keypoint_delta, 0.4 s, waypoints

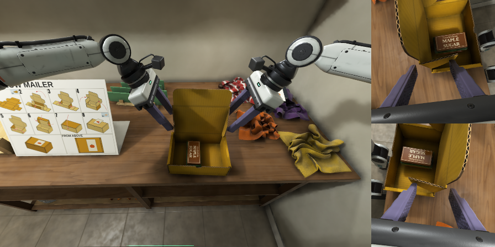R 156 367 338, -44 90 2, 3 0 100, 68. L -55 368 346, 43 90 -2, -4 0 -100, 68. Base. Head 0 49. Camera 533, 0 75 66, 100 0 0

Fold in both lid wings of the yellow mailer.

R481500509501500559498500444 L521501509502499554497499445 B500500500 E501500
